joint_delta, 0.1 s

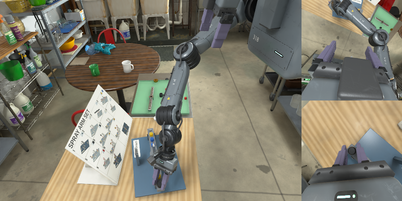R joints 59 -8 -101 52 -33 -20 -94, 518 182 928, 31 39 -86, 77 -63 -1, 30. L joints 150 25 -97 126 -62 43 -155, 306 25 1454, 15 -13 -98, 1 -99 13, 94. Torso joints 624. Base. Camera 538 587 1687, -4 -78 -63, -99 12 -8

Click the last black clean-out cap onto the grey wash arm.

R522520518554468479524500 B500500500
